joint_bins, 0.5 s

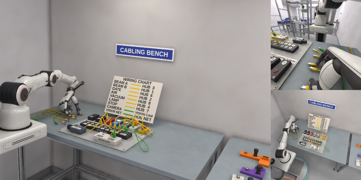R joints -20 81 28 -121 -159 100, 638 109 22, -1 -51 -86, -100 1 1, 37, tips 21 25 172, 22 105 167, 9 62 105, -14 58 94, -30 56 85. Torso joints 573. Base. Camera -794 -1199 671, 85 47 -22, 50 -87 6

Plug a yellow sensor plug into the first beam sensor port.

127 118 141 120 138 121 27 130 140 119 129 119 127 128 128 128 128 128 128 128 128 128 128 128 128 128
